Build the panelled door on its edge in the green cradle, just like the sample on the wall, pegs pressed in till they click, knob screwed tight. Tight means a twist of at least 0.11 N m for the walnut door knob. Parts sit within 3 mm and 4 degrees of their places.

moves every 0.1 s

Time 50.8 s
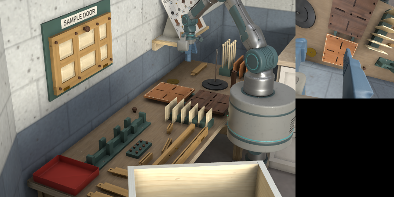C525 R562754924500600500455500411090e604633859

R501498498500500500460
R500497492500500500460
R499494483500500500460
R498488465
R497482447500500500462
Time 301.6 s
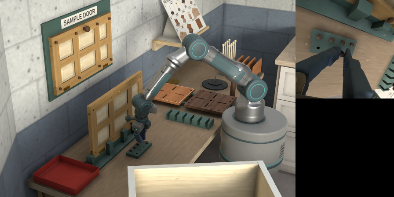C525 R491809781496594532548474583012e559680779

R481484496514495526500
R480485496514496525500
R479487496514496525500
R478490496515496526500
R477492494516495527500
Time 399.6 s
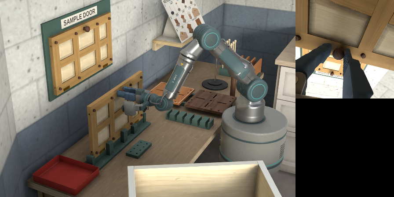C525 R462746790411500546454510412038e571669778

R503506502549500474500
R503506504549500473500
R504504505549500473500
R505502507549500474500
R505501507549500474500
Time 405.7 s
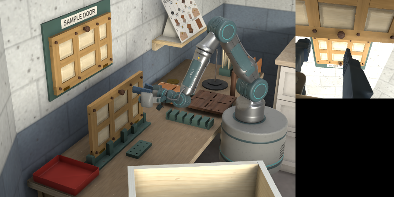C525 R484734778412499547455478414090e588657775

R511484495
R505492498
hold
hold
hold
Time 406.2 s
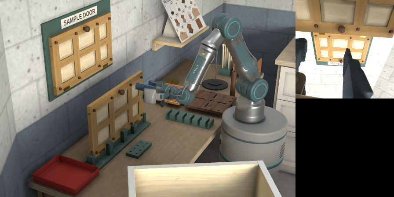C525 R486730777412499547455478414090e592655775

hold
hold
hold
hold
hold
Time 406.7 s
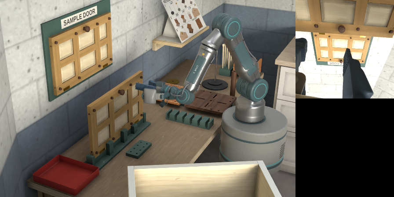C525 R486730777412499547455478414090e592655775

done
